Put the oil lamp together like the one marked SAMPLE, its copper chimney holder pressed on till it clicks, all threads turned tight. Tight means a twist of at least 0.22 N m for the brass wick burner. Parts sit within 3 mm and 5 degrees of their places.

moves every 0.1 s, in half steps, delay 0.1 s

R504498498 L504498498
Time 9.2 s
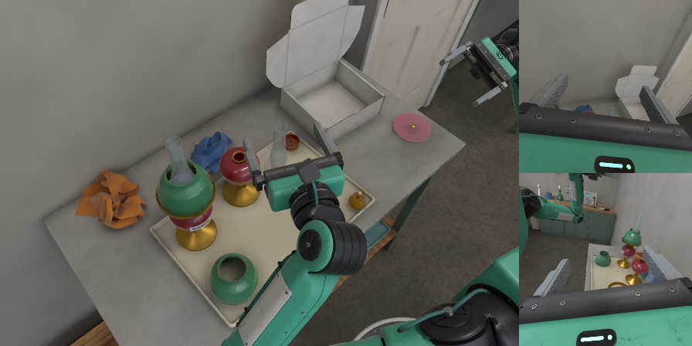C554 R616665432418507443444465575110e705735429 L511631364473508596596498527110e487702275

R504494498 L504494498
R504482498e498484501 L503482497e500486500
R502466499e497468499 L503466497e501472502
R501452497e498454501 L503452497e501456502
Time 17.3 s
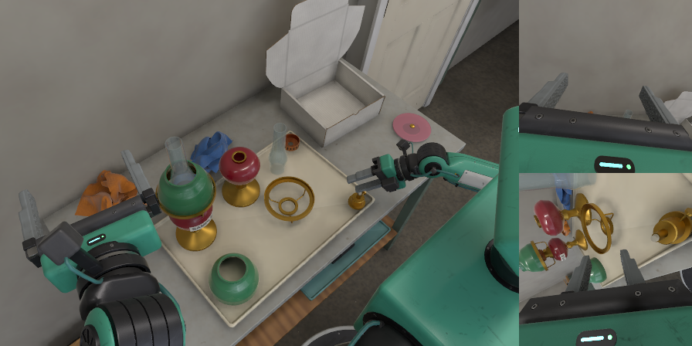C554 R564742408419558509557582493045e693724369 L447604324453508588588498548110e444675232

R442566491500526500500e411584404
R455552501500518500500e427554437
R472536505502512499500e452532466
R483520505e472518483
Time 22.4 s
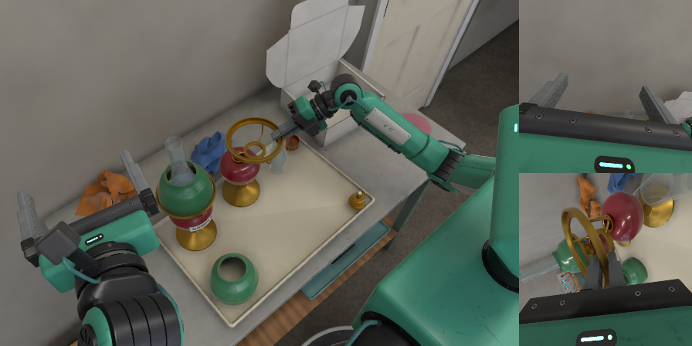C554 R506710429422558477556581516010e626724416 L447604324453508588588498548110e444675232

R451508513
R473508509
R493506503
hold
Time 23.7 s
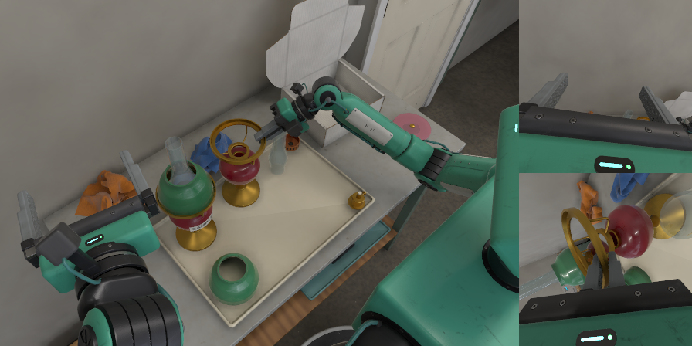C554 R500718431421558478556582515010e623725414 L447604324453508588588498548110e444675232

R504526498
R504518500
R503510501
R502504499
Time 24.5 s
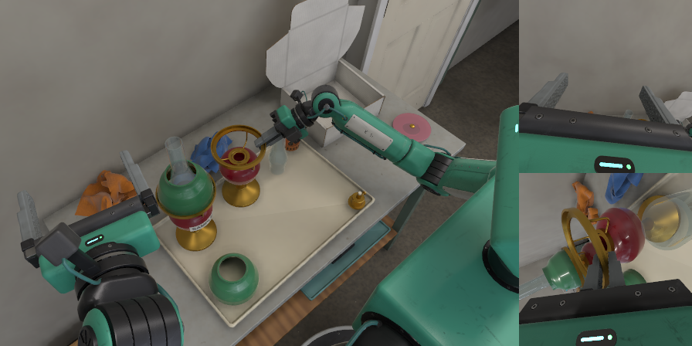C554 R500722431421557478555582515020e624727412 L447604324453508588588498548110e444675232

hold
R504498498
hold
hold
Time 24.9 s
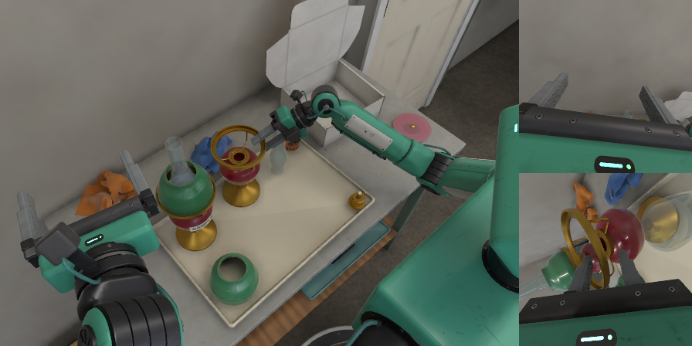C554 R500723431421558478556582516040e624727412 L447604324453508588588498548110e444675232

R509494501
R519486503
R538476508500498500500
R564464513502494499500
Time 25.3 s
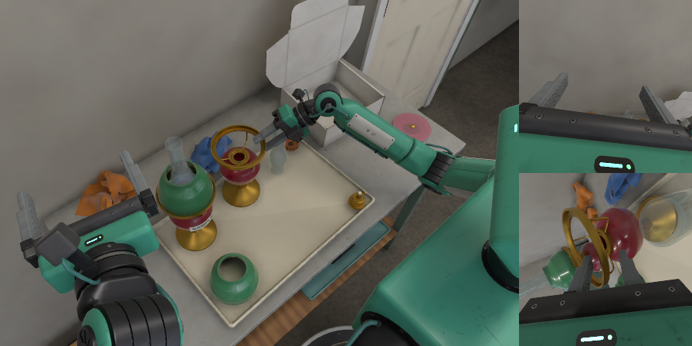C554 R503720432421558478556582516040e627726413 L447604324453508588588498548110e444675232

R590474504510484492500
R609502488522466485500e573472524
R613528476530452479508e572470523
R605538472534446478500
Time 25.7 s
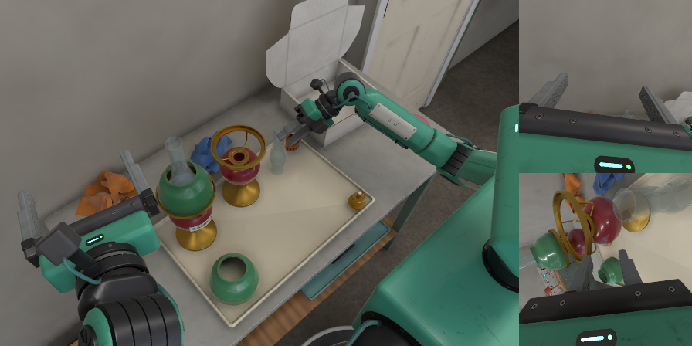C554 R527721430435570471556570543048e641721418 L447604324453508588588498548110e444675232

R596542472535446475507
R590544472535446475500
R586542474535446475506
R585542474535446475500
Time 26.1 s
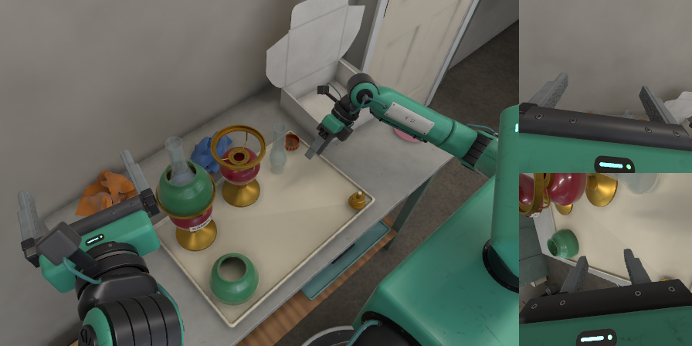C554 R542729425457585470546549574061e652713423 L447604324453508588588498548110e444675232

R585542474533446476505
R583544475533448476500
R585546474533448476500
R585550474533448476500
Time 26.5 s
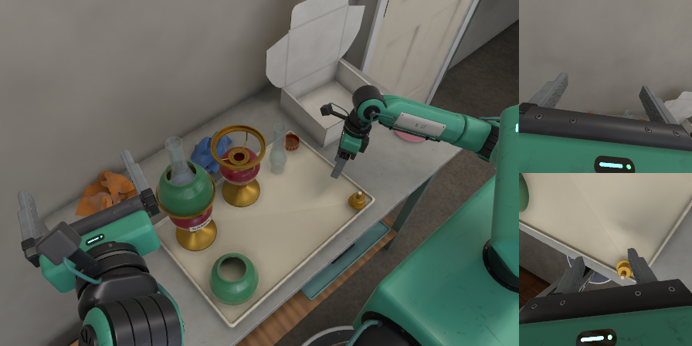C554 R560738421482597481519522596066e660707425 L447604324453508588588498548110e444675232

R581550476530454477500
R570546476525462481500
R554540480518470486500
R536530488512482493500
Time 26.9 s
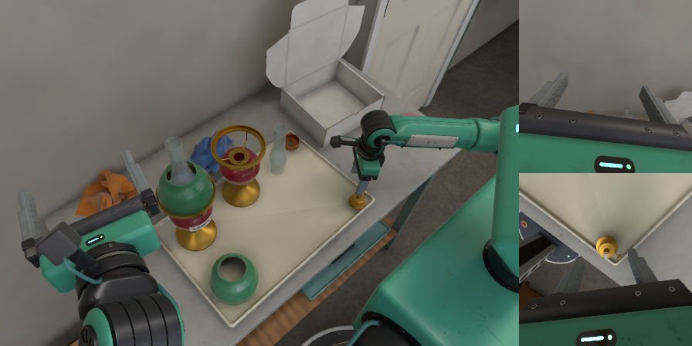C554 R574748416498600497492503600066e667703424 L447604324453508588588498548110e444675232

R519518494507490495500
R507508497
hold
R502498499
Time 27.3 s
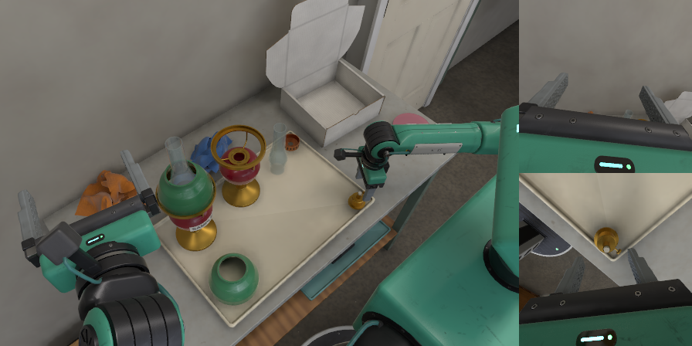C554 R576751415500600500487500599066e669703424 L447604324453508588588498548110e444675232

hold
R502508499
R502526499
R503542501
R501552502
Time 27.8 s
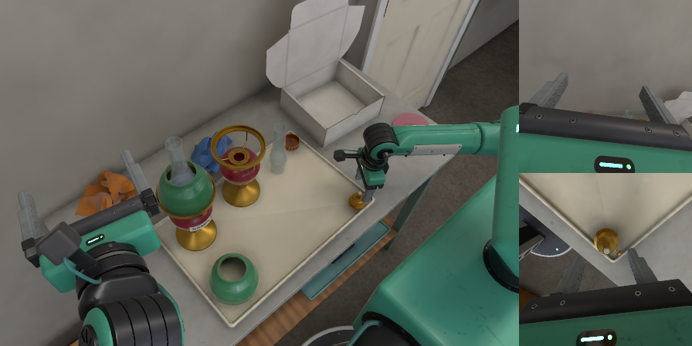C554 R576754415500600500487500599066e669704423 L447604324453508588588498548110e444675232

R501550502e500520485
R502542499
R502530499
R502520499
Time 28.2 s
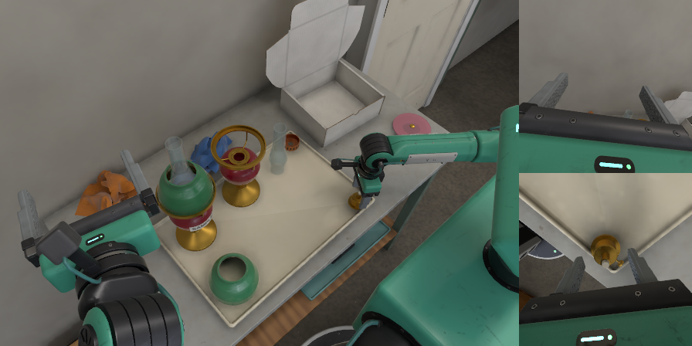C554 R576764416500600500487500599066e669708420 L447604324453508588588498548110e444675232

R502512499
hold
hold
R502498499501500502466
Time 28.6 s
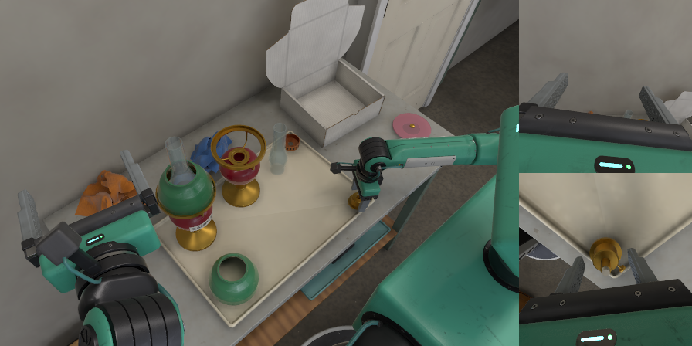C554 R576766416500600500487500599066e669708420 L447604324453508588588498548110e444675232

hold
hold
hold
hold
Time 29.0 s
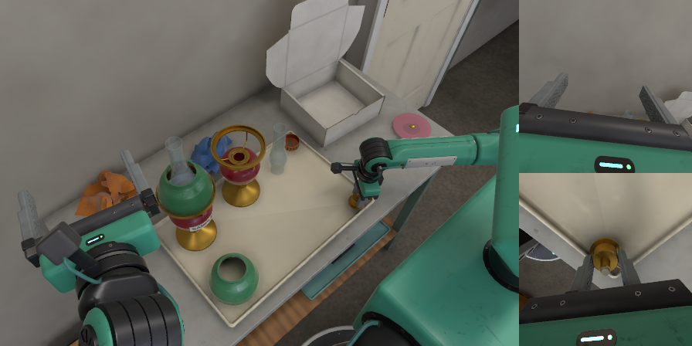C554 R576766416500600500487500599037e670708419 L447604324453508588588498548110e444675232

hold
R502498499500500500495
hold
R499496498
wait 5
R502486499
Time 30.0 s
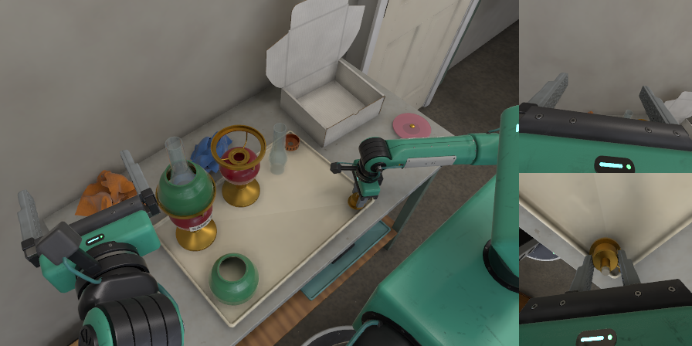C554 R576766416500600500487500599037e669708420 L447604324453508588588498548110e444675232

R502472499500496500500
R495450504500480500500
R487432510500462500500
R473422518500448500500
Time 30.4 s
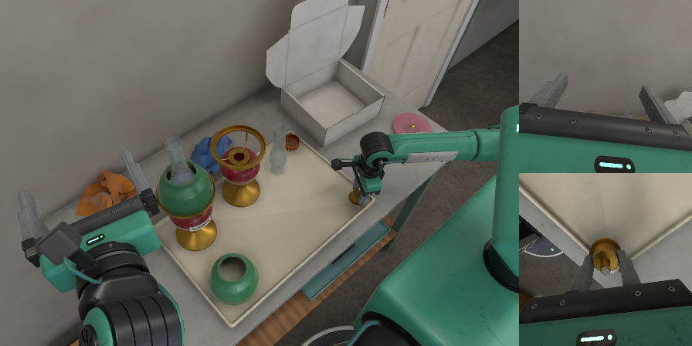C554 R574757417500600500474500596037e668705423 L447604324453508588588498548110e444675232

R463424521500440500500
R458430524500436500500
R458436524500436500500
R458442524500436500500
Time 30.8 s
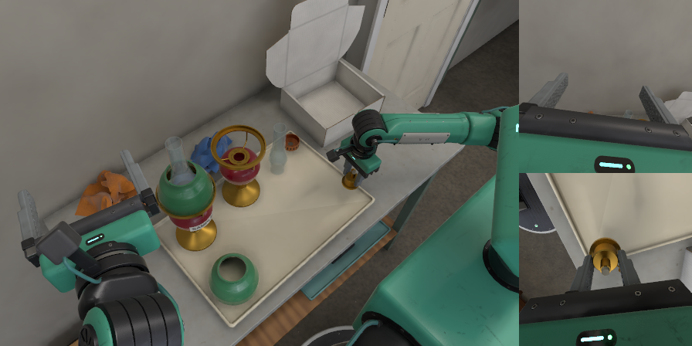C554 R566743421500600500435500576037e658700430 L447604324453508588588498548110e444675232

R458446524500436500500
R457450522500436500500
R457454522500436500500e449468529
R455456523500436500500e450458531
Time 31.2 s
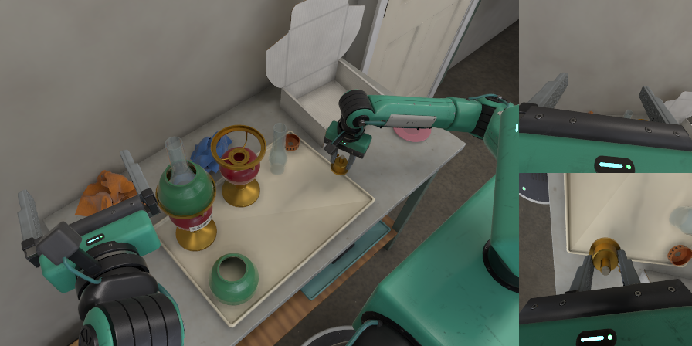C554 R557732426500600500408500538037e648694436 L447604324453508588588498548110e444675232

R455456523500438500500e451460528
R454456521501436502500
R454458521501436502500e451462522
R453458521500436500500e449452523
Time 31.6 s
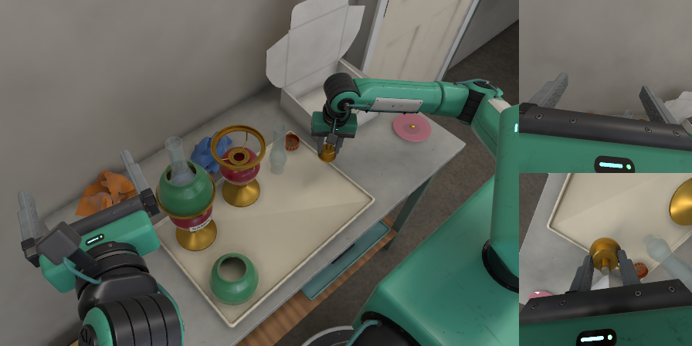C554 R547724431500600500400500493037e638686442 L447604324453508588588498548110e444675232

R450458520500436500500e446454520
R447460519501436502500
R446460520501436502500
R443458519500436500500
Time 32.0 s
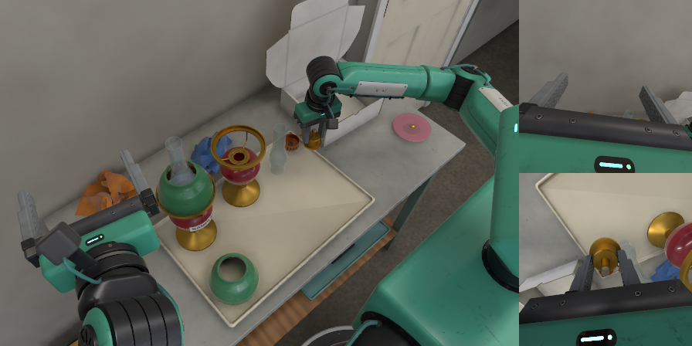C554 R535716436500600500414500449037e627678445 L447604324453508588588498548110e444675232

R438458519502436499500e435448509
R432456519503436501500e429442507
R424454520501438502500
R409454515500448500500
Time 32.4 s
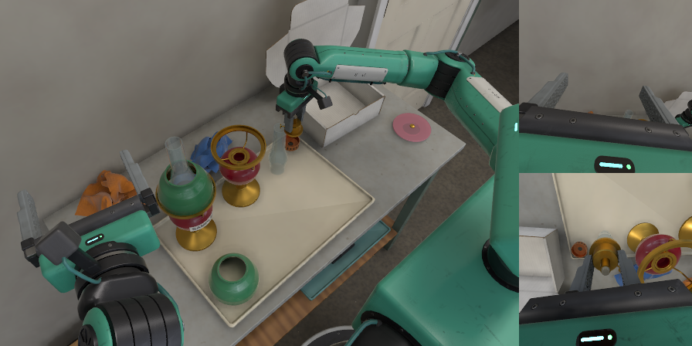C554 R521707440500600500445500417037e613668446 L447604324453508588588498548110e444675232

R395456508500460500500e392444484
R387466492501478502500e384446474
R386484475
R405518452
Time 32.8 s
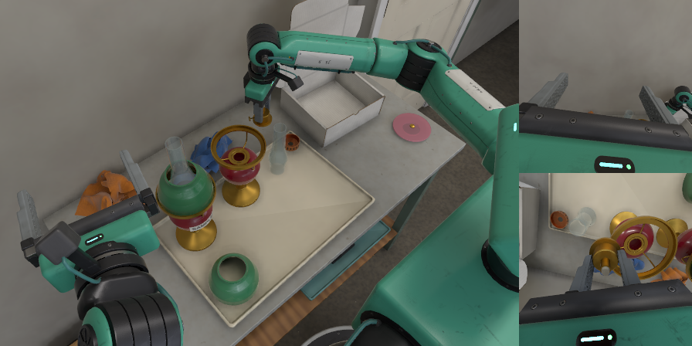C554 R497701439500600499461500408037e590659441 L447604324453508588588498548110e444675232

R429550438
R463566446
R487564462
R500550478
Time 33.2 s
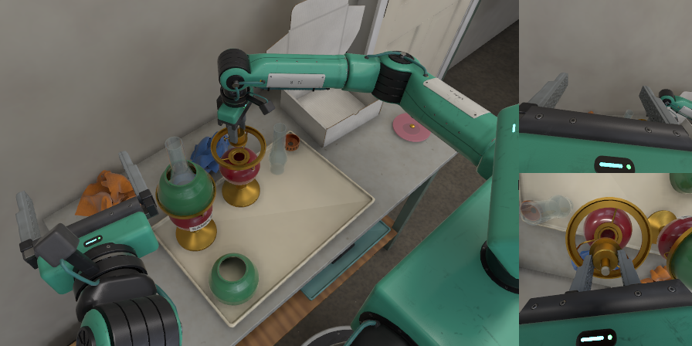C554 R487713428500600500461500408037e581665435 L447604324453508588588498548110e444675232

R503532490
R503514497
hold
hold
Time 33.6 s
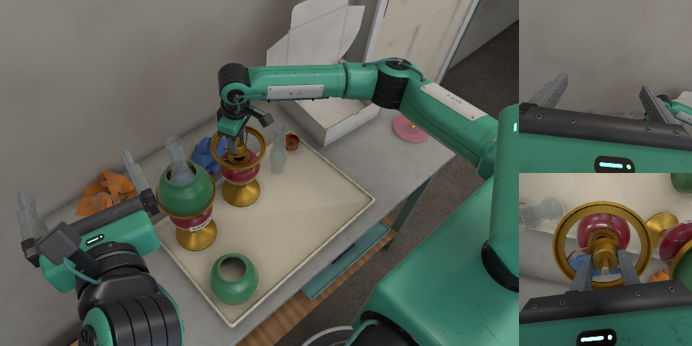C554 R487717427500600500461500408037e581667435 L447604324453508588588498548110e444675232

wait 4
R504496500
hold
hold
hold
R507506501
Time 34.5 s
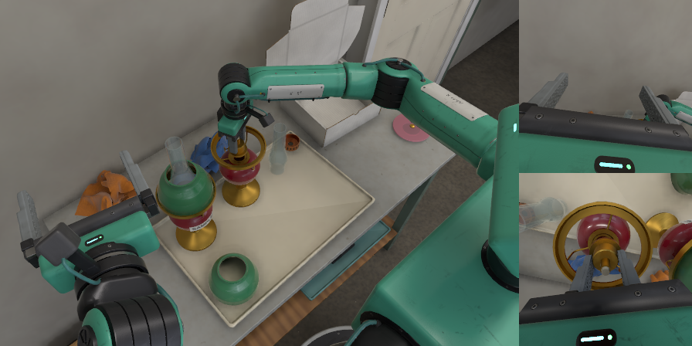C554 R487717427500600500461500408037e581667435 L447604324453508588588498548110e444675232

R509512505
R508520503
R505522502
R504522500
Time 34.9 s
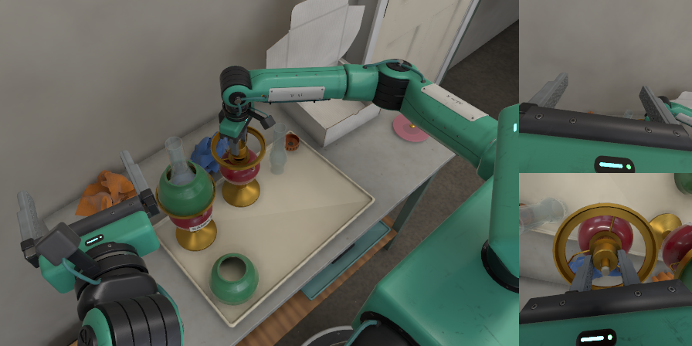C554 R488721428500600500461500408037e582669435 L447604324453508588588498548110e444675232

R503516501
R502512499
R504508498
hold
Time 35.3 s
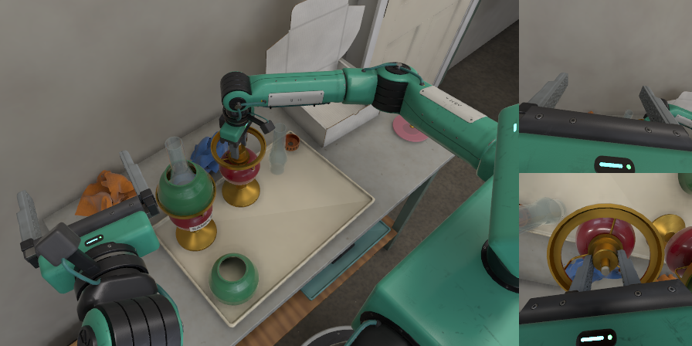C554 R488724428500600500461500408037e582670434 L447604324453508588588498548110e444675232

hold
R504502500500544500500
R504502500500586500500
R504502500500608500500
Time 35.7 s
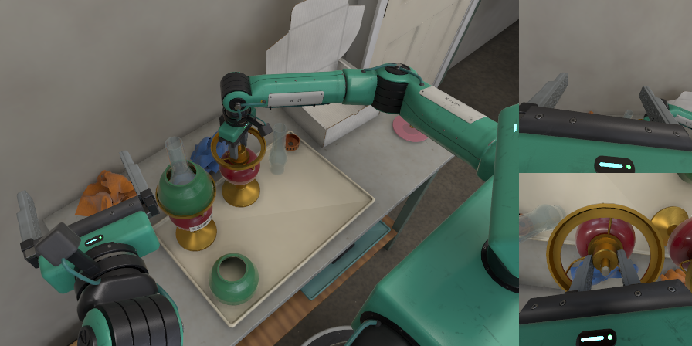C554 R488724428500600500436500423037e582671434 L447604324453508588588498548110e444675232

R504502500499610498500e494520491
R504502500500612500500
R504502500500612500500
R504502500498612501500
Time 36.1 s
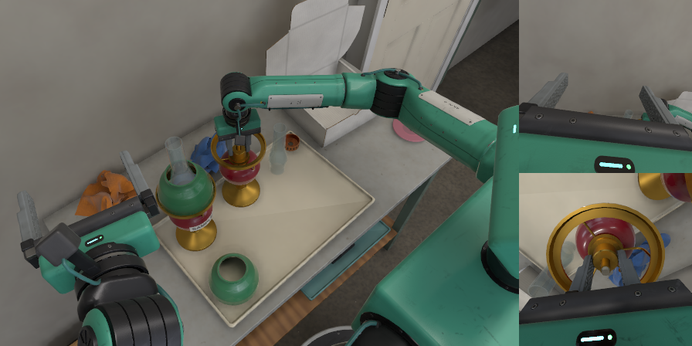C554 R488724428500600500400500490037e581674433 L447604324453508588588498548110e444675232

R504502500498610501500
R504502500500612500500
R504502500500612500500e495524489
R504502500500610500500
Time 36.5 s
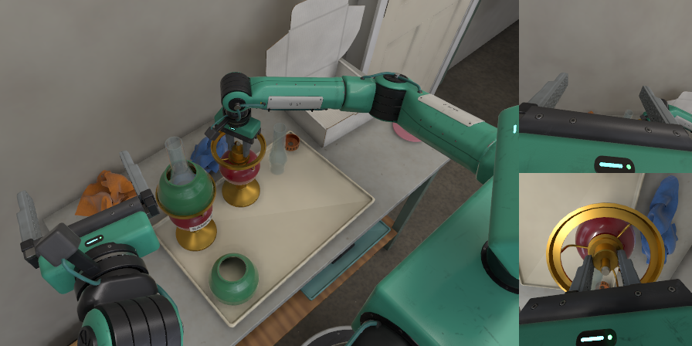C554 R488724428500600500423500564037e581678432 L447604324453508588588498548110e444675232

R504502500500610500500
R504502500500610500500
R504502500500612500500
R504502500500612500500
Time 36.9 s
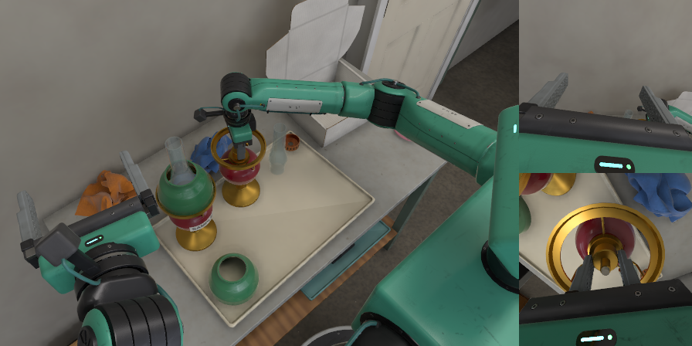C554 R488724428500600500490500599037e581681431 L447604324453508588588498548110e444675232

R504502500500612500500e494526485
R504502500500612500500
R504502500500612500500
R504502500500610500500
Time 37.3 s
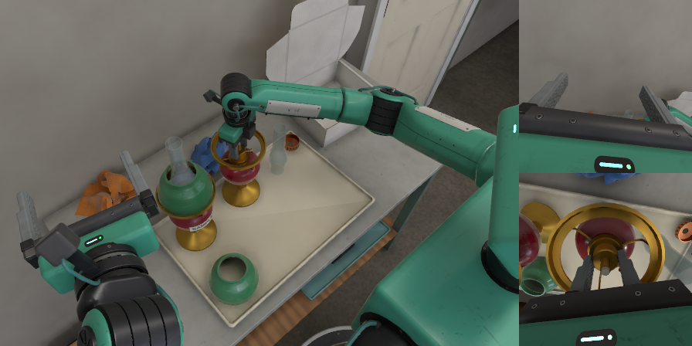C554 R488724428500600500571500571037e580686428 L447604324453508588588498548110e444675232

R504502500500610500500
R504502500500610500500
R504502500500610500500e497510493
R504502500500610500500
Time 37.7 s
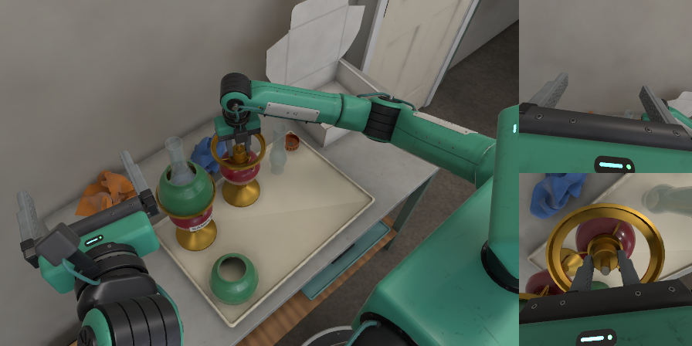C554 R488724428500600500599500510037e579689426 L447604324453508588588498548110e444675232

R505502502500612500500e500498500
R505502502500612500500
R505502502500612500500
R504504500500610500500
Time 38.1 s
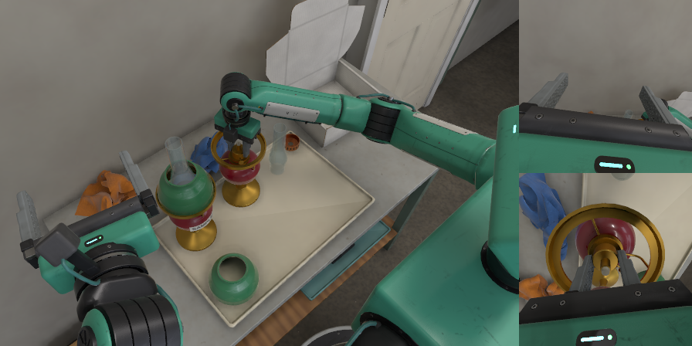C554 R488724428500600500577500437037e579690425 L447604324453508588588498548110e444675232

R506504500500604500510
R507500501500568500509
R506496500500520500500
R502490499501460502500
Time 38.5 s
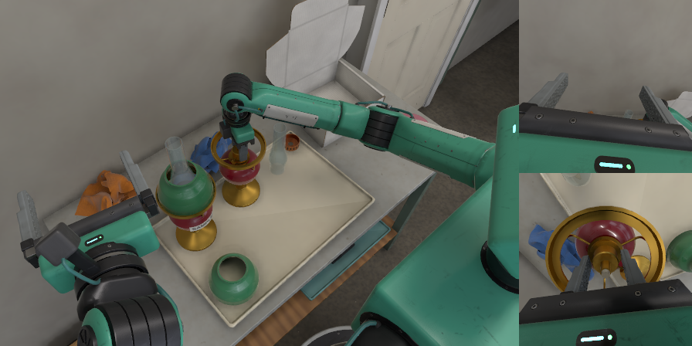C554 R488724428500600500539500408046e578693423 L447604324453508588588498548110e443675232

R502494499500412500500
R503496501500390500500
R503498501500386500500
R502498499501386502500
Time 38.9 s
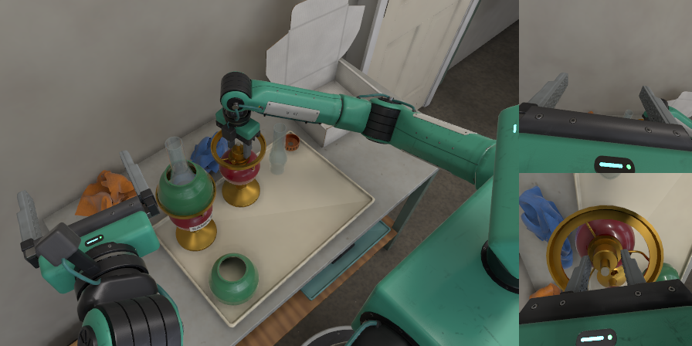C554 R488724428500600500589500455046e579688427 L447604324453508588588498548110e444675232

R504498498500384500500
R504498498500384500500
R504496498500384500500e500482506
R502498499498386501500
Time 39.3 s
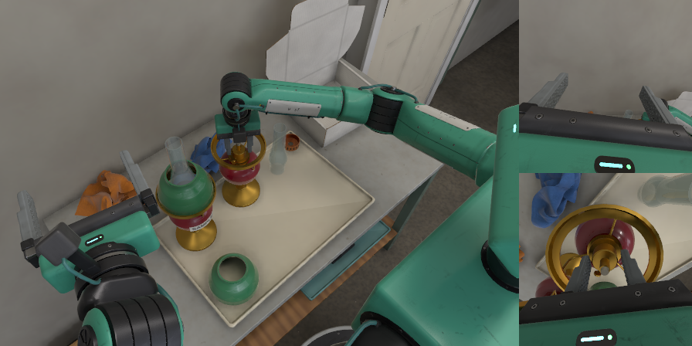C554 R488724428501600500593499536046e580683430 L447604324453508588588498548110e444675232

R503498501498386501500
R503498501501386502500
R504496500501384502500
R504498498500386500500
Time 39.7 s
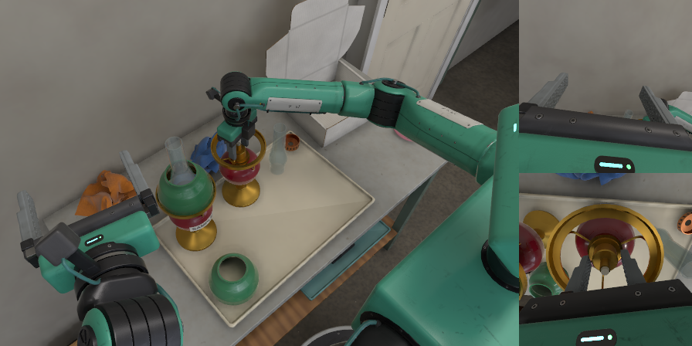C554 R488724428500600500537500593046e581679432 L447604324453508588588498548110e444675232

R504498498500386500500
R504498498500386500500
R502496499500386500500
R502498499500384500500e498490501
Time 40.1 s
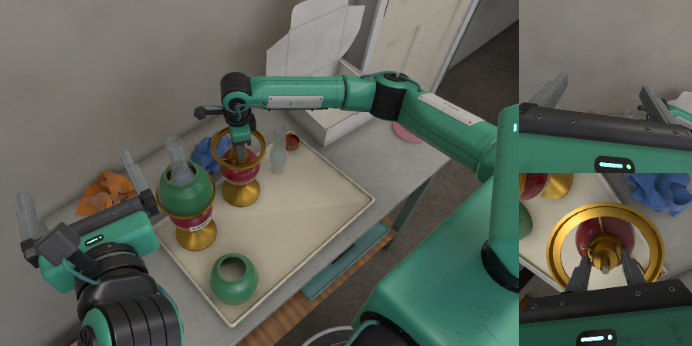C554 R488724428500600500458500591046e581674433 L447604324453508588588498548110e444675232

R504498498500384500500
R504498500498384501500
R503496501500386500500
R504498500500386500500
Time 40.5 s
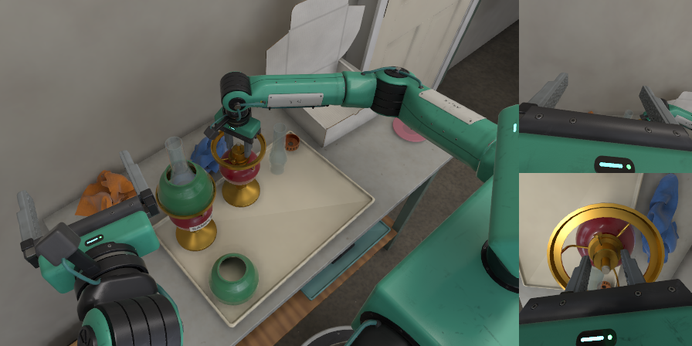C554 R488724428500600500405500531046e581672434 L447604324453508588588498548110e444675232

R502498499500384500500
R502498499500386500500
R502498499500386500500
R504498500500386500500
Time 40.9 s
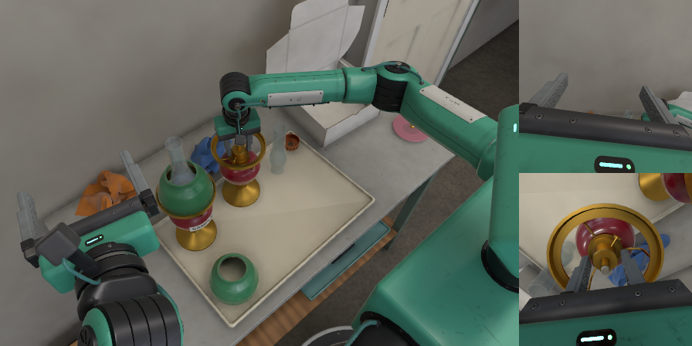C554 R488724428500600500413501452046e581669435 L447604324453508588588498548110e444675232

R504498500500384500500e497496499
R504498500500384500500
R504500498500394500500
R502500499500432500500
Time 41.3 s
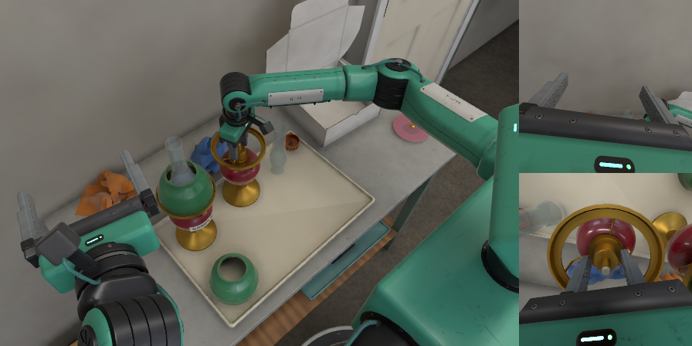C554 R488724428500600500474500403046e581667435 L447604324453508588588498548110e444675232

R504504498500472500500
R504504498
hold
hold
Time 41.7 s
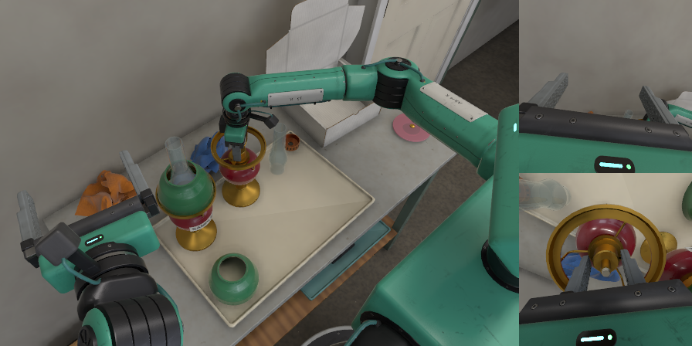C554 R488725428500600500486500401046e581667435 L447604324453508588588498548110e444675232

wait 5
R502500499500546500486
R502500499500590500500
R502500499501612502500
R504498498501614502500
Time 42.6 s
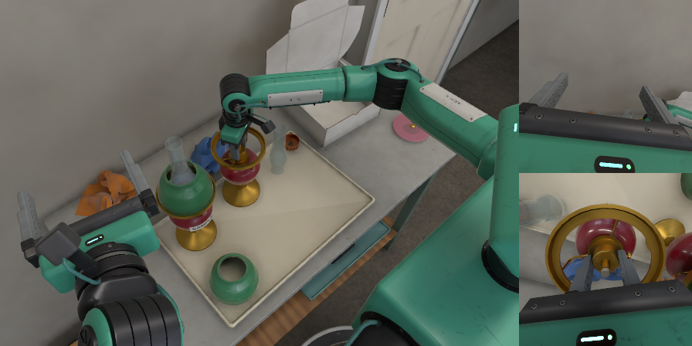C554 R488725428501600500448500414037e581668435 L447604324453508588588498548110e444675232

R504498498498616501500
R504498498498616501500
R504498498500614500500e497520493
R504498498500614500500
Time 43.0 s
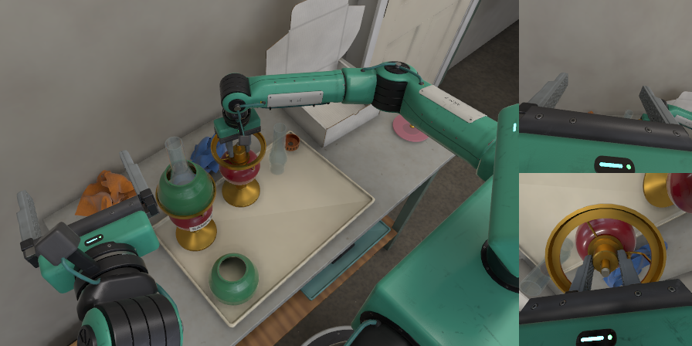C554 R488725428500600500402500480037e581671434 L447604324453508588588498548110e444675232

R504498498501614502500
R504498498500616500500
R504498498500614500500
R504498498500616500500
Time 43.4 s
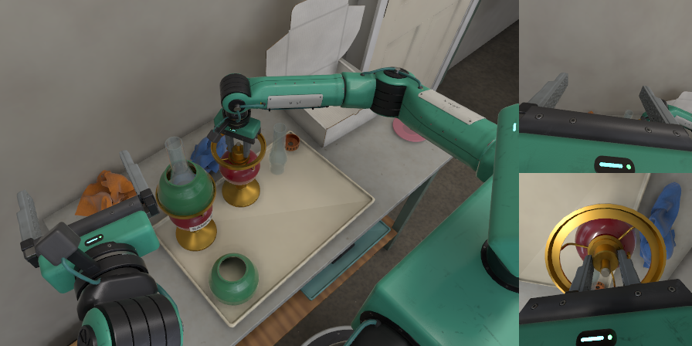C554 R488725428500600500419500558037e581674433 L447604324453508588588498548110e444675232

R504498498500614500500
R504498498500614500500e496522491
R504498498500614500500
R504500498500614500500
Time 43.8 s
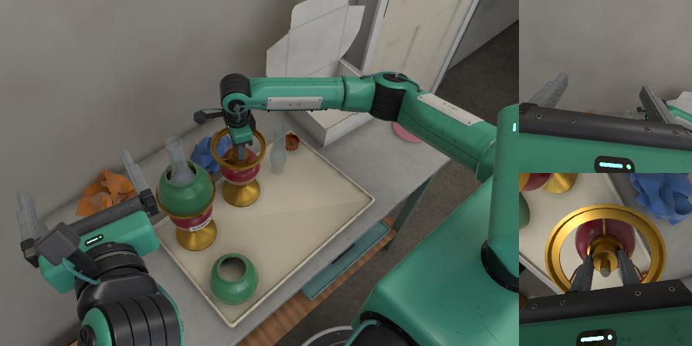C554 R488725428500600500487500599037e581678432 L447604324453508588588498548110e444675232

R504500498500616500500
R504500500500614500500
R504500500500614500500
R504500498500616500500e494526485
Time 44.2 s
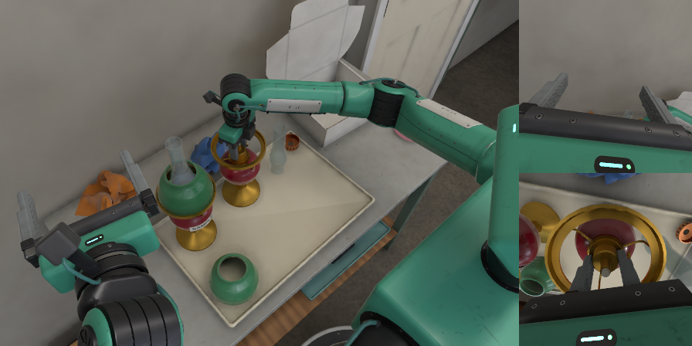C554 R488725428500600500563500577037e581681431 L447604324453508588588498548110e444675232

R504500498500616500500
R504500498500616500500
R504500498500614500500
R504500498500614500500
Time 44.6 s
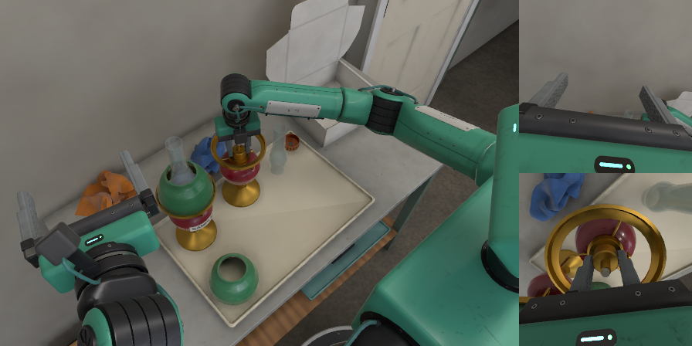C554 R488725428500600500600500505037e580686428 L447604324453508588588498548110e444675232

R504500498500614500500
R504500498500616500500e492528480
R504500498500614500500
R504500498500606500510
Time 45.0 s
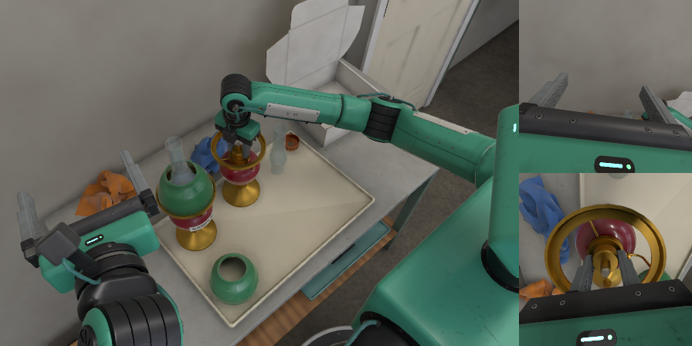C554 R488725428500600500572500431037e579691425 L447604324453508588588498548110e444675232

R504496500500568500509
R504494500500520500500
R504492498501460502500
R504494498498414501500
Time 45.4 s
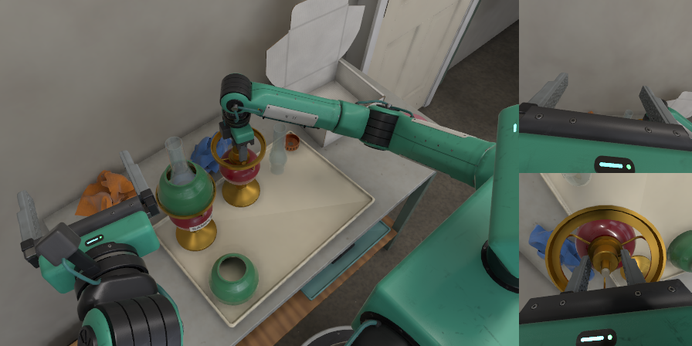C554 R488725428500600500550500413046e579692424 L447604324453508588588498548110e444675232

R504496500500390500500
R504496500500384500500
R504496498500384500500e500478511
R504496498500384500500
